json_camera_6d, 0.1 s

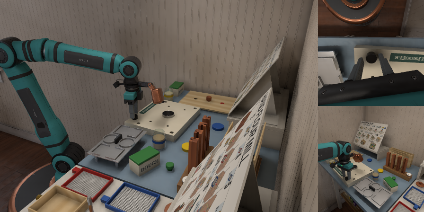R -116 34 1206, 2 90 44, 23 -43 87, 41. Base. Camera 616, -2 -90 -44
{"arm": {"position": [-0.116, 0.034, 1.206], "rotation": [-0.974, -0.079, 0.214, 0.227, -0.431, 0.873], "gripper": 0.041}, "base": [0.000, 0.000, 0.000]}

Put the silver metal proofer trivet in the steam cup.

{"arm": {"position": [-0.123, 0.007, 1.165], "rotation": [-0.999, 0.003, 0.044, 0.038, -0.439, 0.898], "gripper": 0.041}, "base": [0.000, 0.000, 0.000]}
